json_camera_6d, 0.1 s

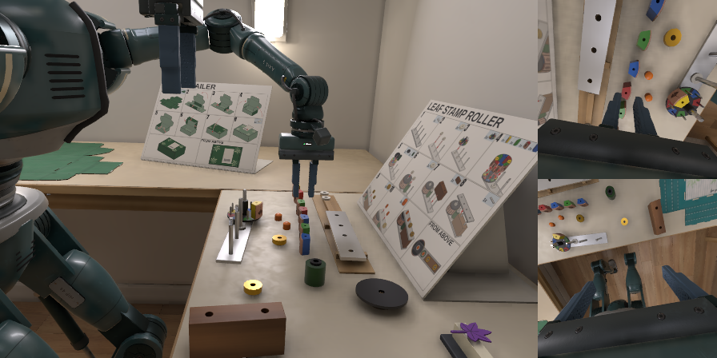R -114 -127 503, -3 96 28, 4 28 -96, 110. L 74 25 830, -3 96 27, -100 -2 -3, 21. Base. Camera 328, 3 -96 -28
{"right": {"position": [-0.114, -0.127, 0.503], "rotation": [0.999, 0.022, 0.048, 0.040, 0.282, -0.959], "gripper": 0.110}, "left": {"position": [0.074, 0.025, 0.830], "rotation": [0.023, 0.274, -0.961, -0.999, -0.019, -0.029], "gripper": 0.021}, "base": [0.000, 0.000, 0.000]}

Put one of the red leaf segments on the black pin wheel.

{"right": {"position": [-0.114, -0.127, 0.503], "rotation": [0.999, 0.022, 0.048, 0.040, 0.282, -0.959], "gripper": 0.110}, "left": {"position": [0.074, 0.028, 0.830], "rotation": [0.022, 0.274, -0.962, -0.999, -0.018, -0.028], "gripper": 0.021}, "base": [0.000, 0.000, 0.000]}
